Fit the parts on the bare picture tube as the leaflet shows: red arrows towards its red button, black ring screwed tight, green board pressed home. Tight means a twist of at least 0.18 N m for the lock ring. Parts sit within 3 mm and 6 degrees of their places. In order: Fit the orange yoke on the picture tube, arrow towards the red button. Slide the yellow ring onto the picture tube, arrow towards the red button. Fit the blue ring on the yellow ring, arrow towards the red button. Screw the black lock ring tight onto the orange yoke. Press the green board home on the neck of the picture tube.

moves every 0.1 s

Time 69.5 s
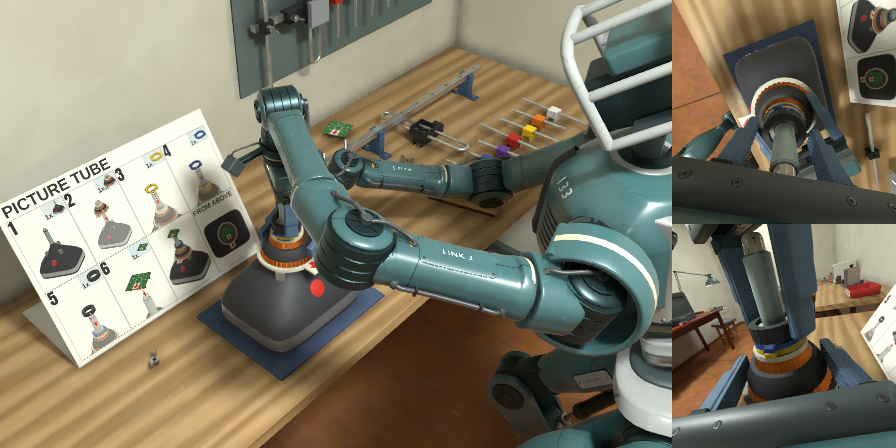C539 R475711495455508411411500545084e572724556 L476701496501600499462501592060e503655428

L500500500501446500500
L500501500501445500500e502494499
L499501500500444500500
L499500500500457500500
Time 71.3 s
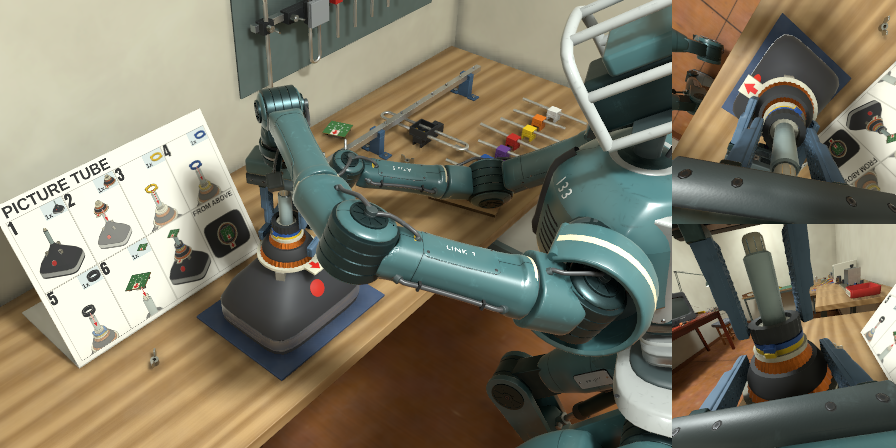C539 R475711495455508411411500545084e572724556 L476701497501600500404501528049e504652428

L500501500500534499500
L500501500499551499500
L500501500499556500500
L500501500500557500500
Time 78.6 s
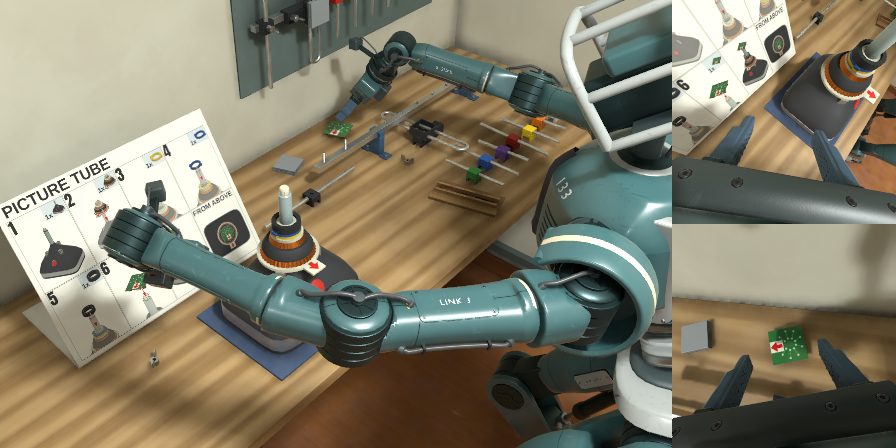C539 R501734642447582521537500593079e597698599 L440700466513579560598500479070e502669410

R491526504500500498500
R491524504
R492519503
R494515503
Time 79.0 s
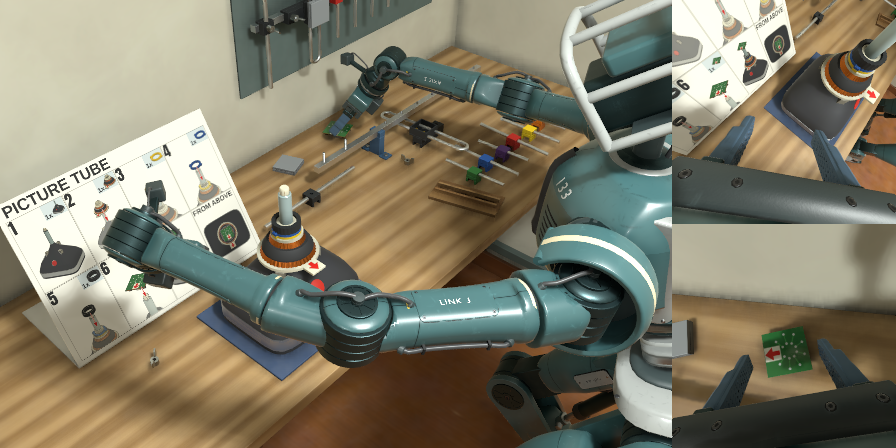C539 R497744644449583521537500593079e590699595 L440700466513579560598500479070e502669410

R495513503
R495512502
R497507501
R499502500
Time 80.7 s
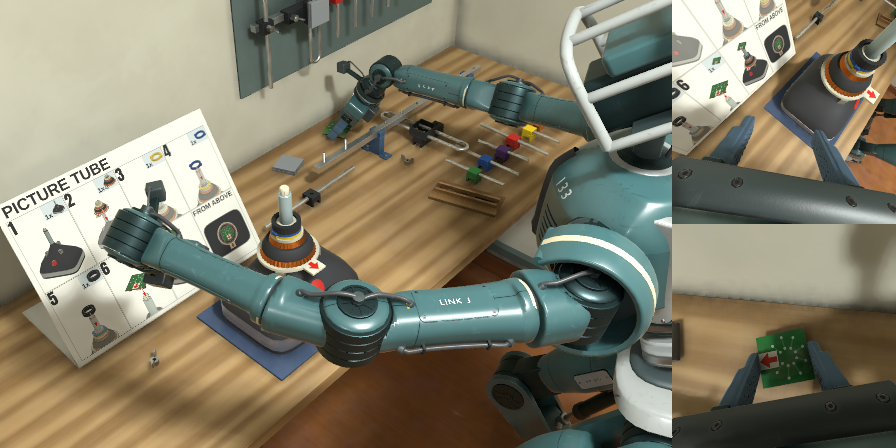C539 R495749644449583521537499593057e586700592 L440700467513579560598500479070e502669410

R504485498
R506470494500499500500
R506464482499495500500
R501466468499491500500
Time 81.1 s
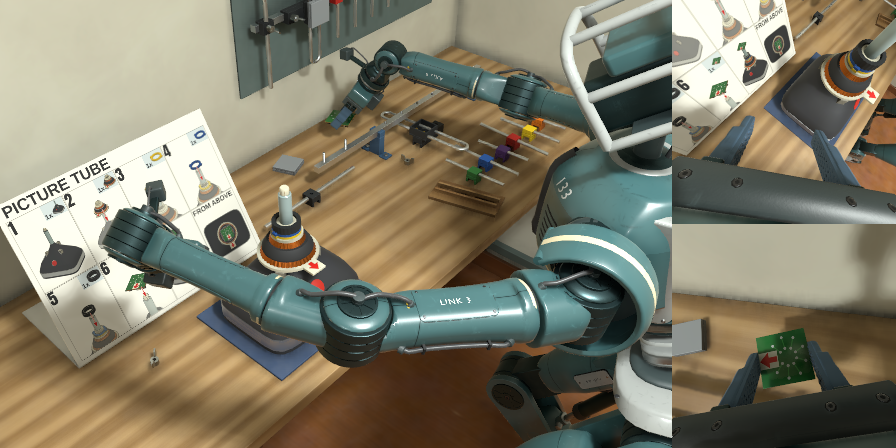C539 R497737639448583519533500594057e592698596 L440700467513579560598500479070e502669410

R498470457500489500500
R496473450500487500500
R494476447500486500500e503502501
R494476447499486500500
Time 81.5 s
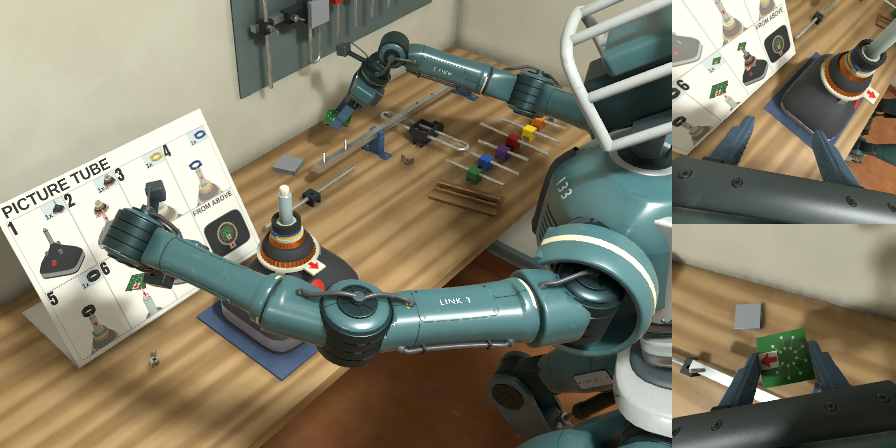C539 R495726619445583509515499599057e597698599 L440700467513579560598500479070e502669410

R494476446499486499500
R494475446500487500500
R493476447500487500500
R493476447500486500500
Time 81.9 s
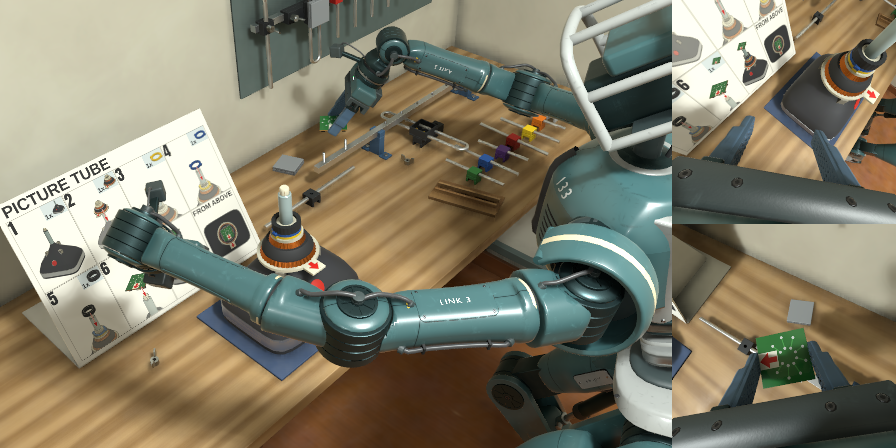C539 R493715596445583498496499600057e594697598 L440700467513579560598500479070e502669410

R494476447500486500500
R494477447500487500500
R494477447499487499500
R494477447499486500500
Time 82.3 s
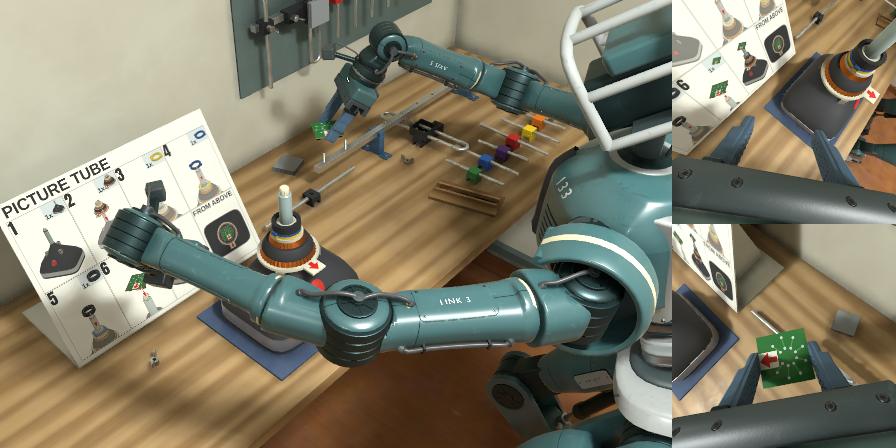C539 R491705573446584487476500597057e587693594 L440700467513579560598500479070e502669410

R494477447500486500500
R495477448500487500500
R494476448500487500500
R494476448500487500500
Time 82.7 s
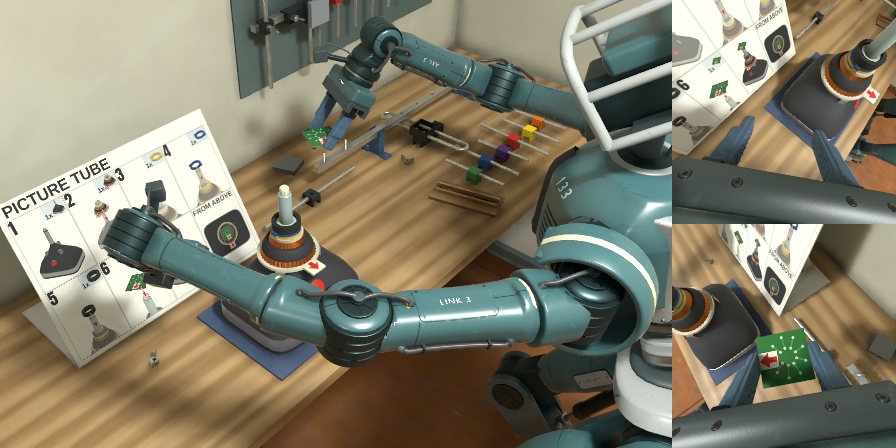C539 R488695551450583477458499591057e578688588 L440700467513579560598500479070e502669410

R495476447500487500500
R495476447500487500500
R495477448500486500500
R495477447500486500500
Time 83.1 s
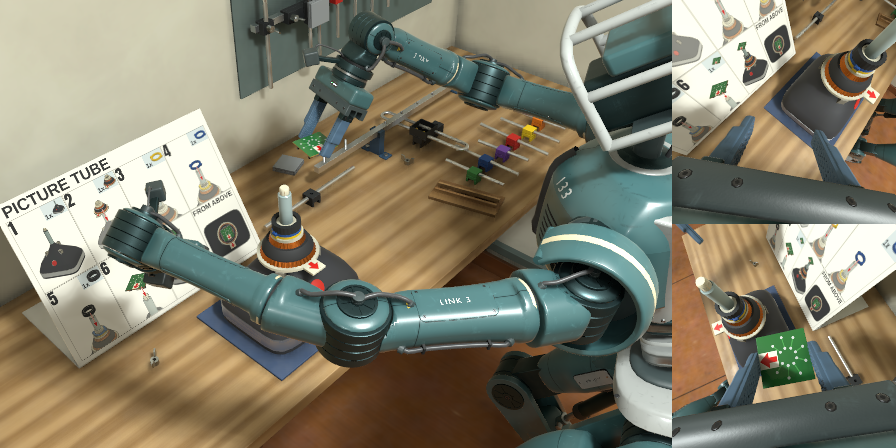C539 R487686529456584468441499580057e567681578 L440700467513579560598500479070e502669410

R495477447500487500500e478484467
R495477449500488501500
R496482460500490501500
R497486472499493500500
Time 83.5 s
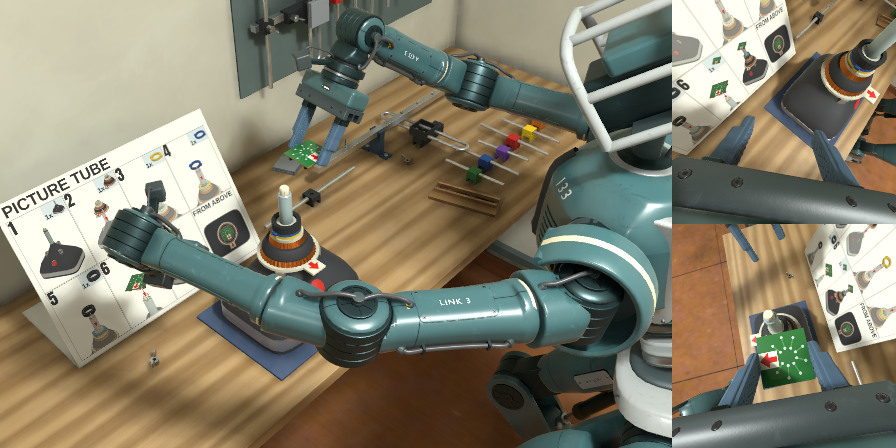C539 R485677510461584461428499570057e559674565 L440700466513579560598500479070e502669410

R498492484499496500500
R499496491500497500500
R500498496
hold
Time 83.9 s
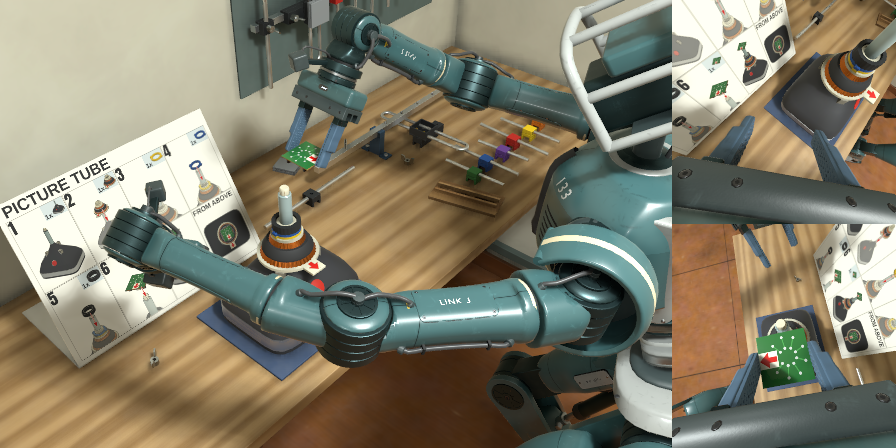C539 R485675506463584460426499567057e558671561 L440700467513579560598500479070e502669410

R500500500
hold
R498501499
R491502490
R482503481499500499500
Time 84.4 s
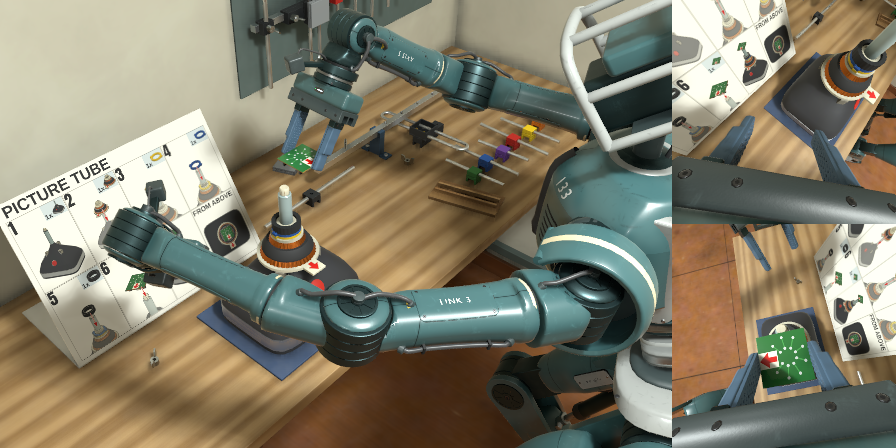C539 R482676503463584459426500567057e557671559 L440700467513579560598500479070e502669410

R479505478
R481507481
R489510489
R496512495
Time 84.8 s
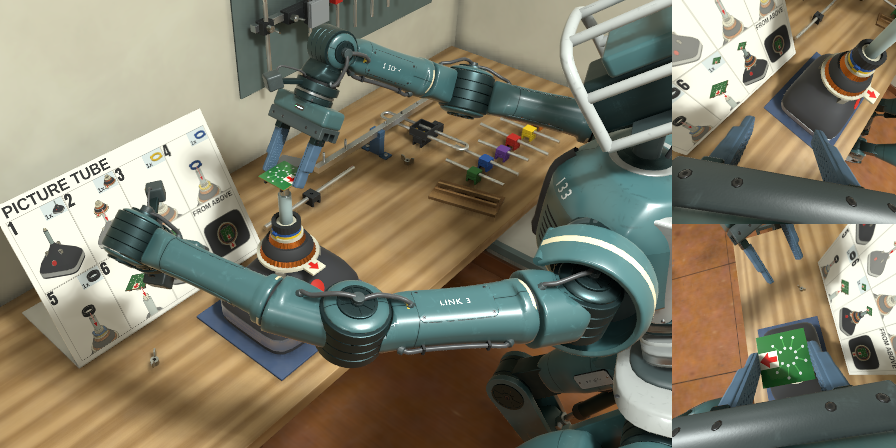C539 R476679496464584459426501567057e554669549 L440700466513579560598500479070e502669410

R499513500
R500511501
R500506500
hold
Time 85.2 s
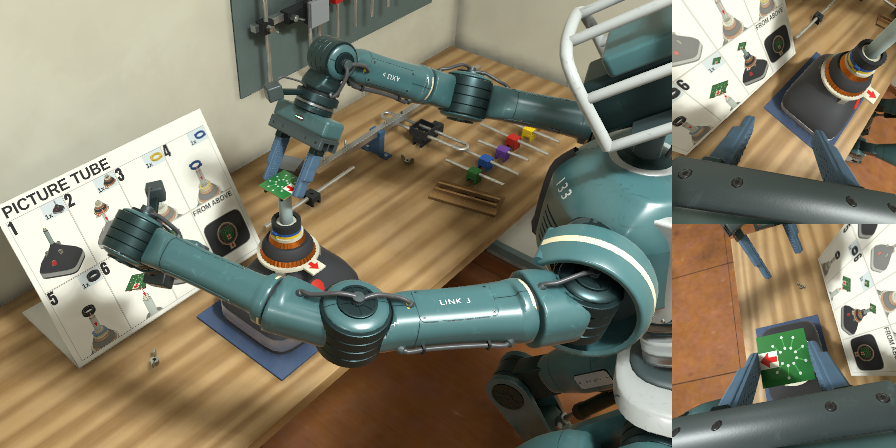C539 R475683497464584459426501567057e554672550 L440700466513579560598500479070e502669410

hold
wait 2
R500505500
R499510500
R499514500500500499500
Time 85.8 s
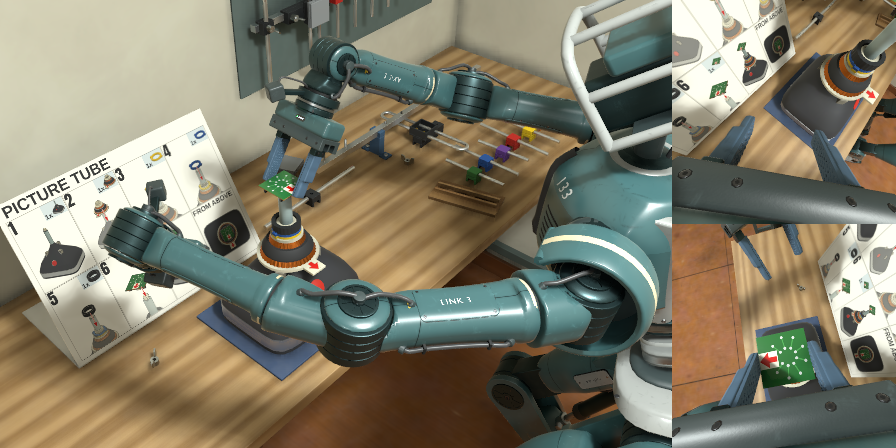C539 R475683496462583458426500567057e554672551 L440700467513579560598500479070e502669410

R498519500
R498524500
R497527500
R497528500
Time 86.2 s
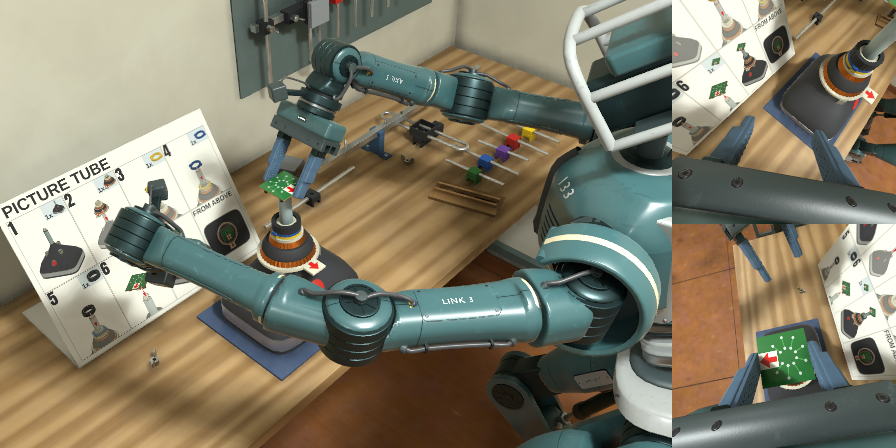C539 R475683496460581457426499567057e555674552 L440699467513579560598500479070e502669410

hold
hold
R498521500
R499513500
R499506500
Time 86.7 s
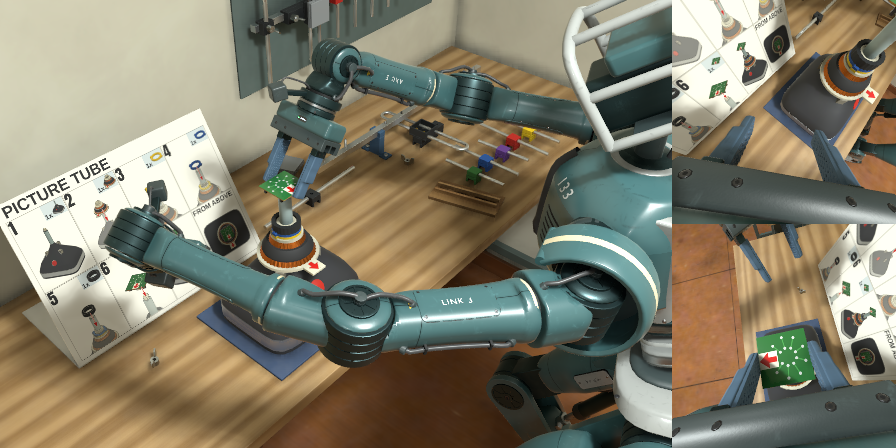C539 R475683496461581457426500567057e555674552 L440700466513579560598500479070e502670410

R500500500
R500498500
hold
hold
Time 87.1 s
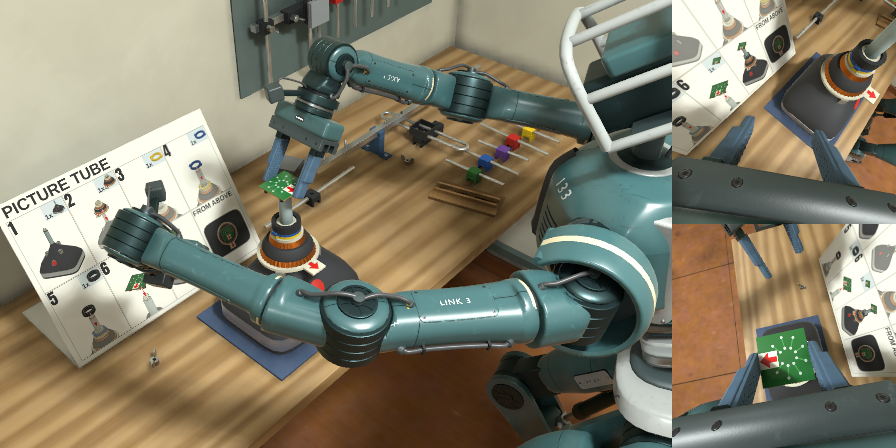C539 R476683496463583458425501567057e554672551 L440700467513579560598500479070e502670410

R500498500501500499523
hold
hold
hold
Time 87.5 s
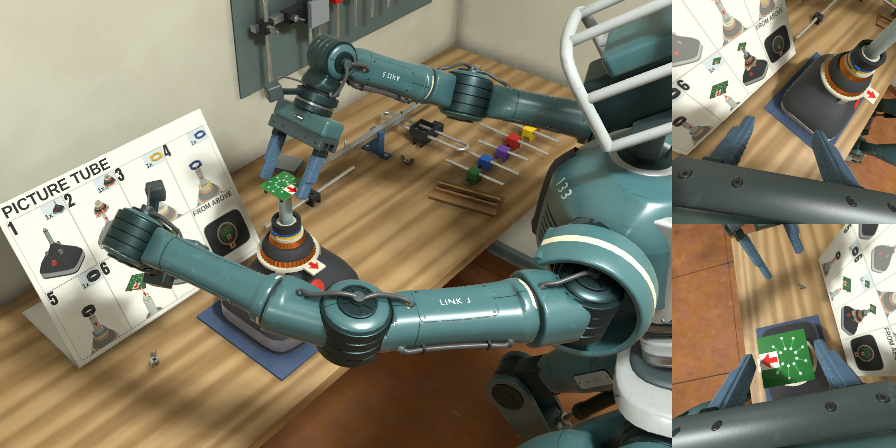C539 R475683496464584459425500567076e554671550 L440700466513579560598500479070e502669410

hold
hold
R503494504
R508482510
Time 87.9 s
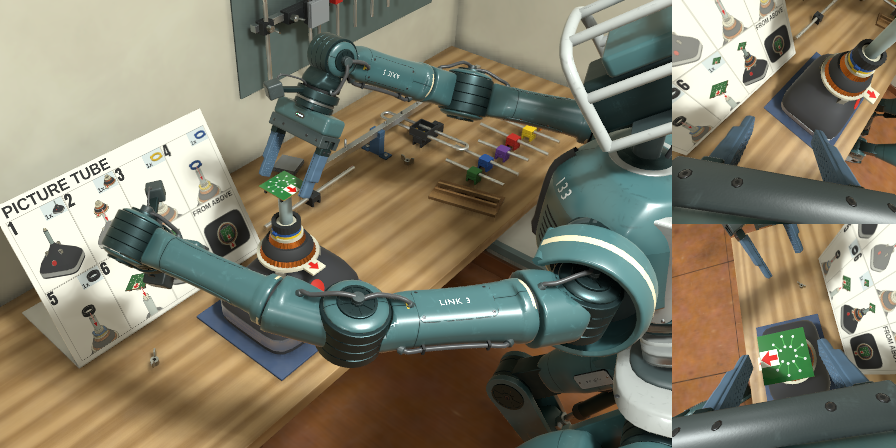C539 R476681498464584459425501567080e554671551 L440700466513579560598500479070e502669410

R517474517
R526476523e509501525
R534483529e512507534
R539491533
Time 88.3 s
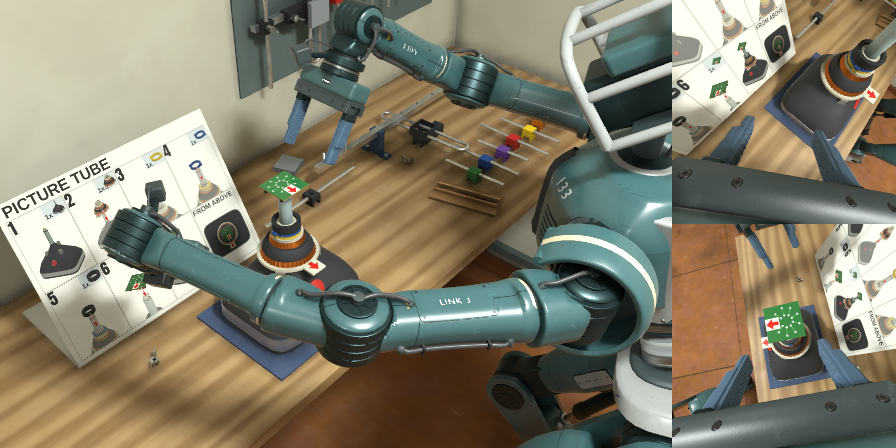C539 R488672508464584459426500567080e558670561 L440700466513579560598500479070e502669410

R539495532
R533497526499500499500
R522498517
R510500508
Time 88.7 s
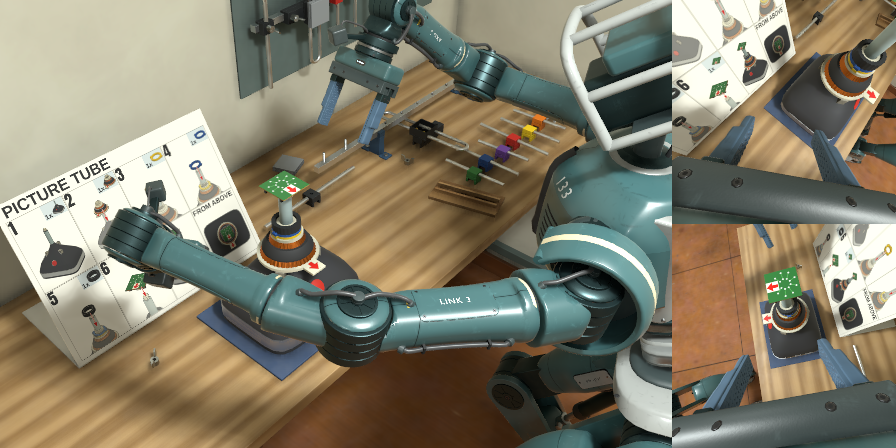C539 R500670518463583459426501567080e565674574 L440700467513579560598500479070e502669410

hold
hold
hold
hold
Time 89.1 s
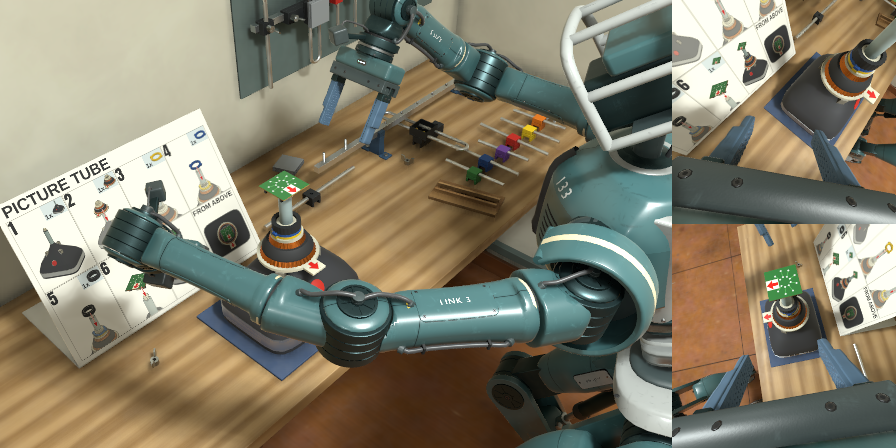C539 R500671518464584459426501567080e565674574 L440700467513579560598500479070e502669410

hold
hold
hold
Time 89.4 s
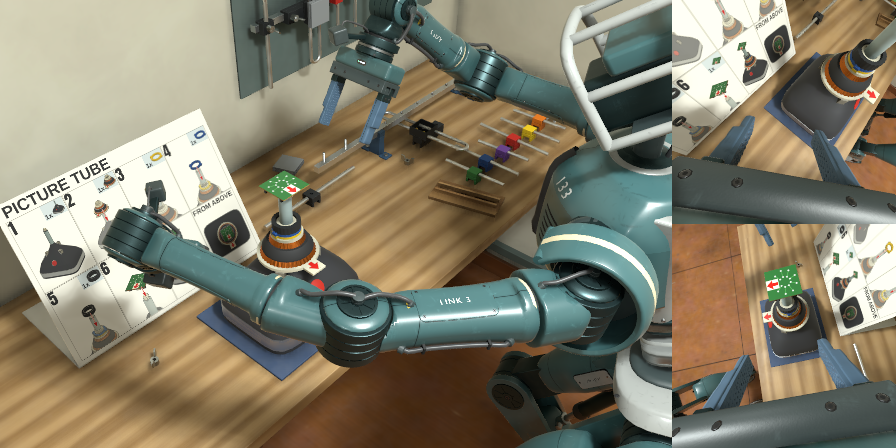C539 R500671518464584459426501567080e565674574 L440700467513579560598500479070e502669410

hold
hold
hold
hold
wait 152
done
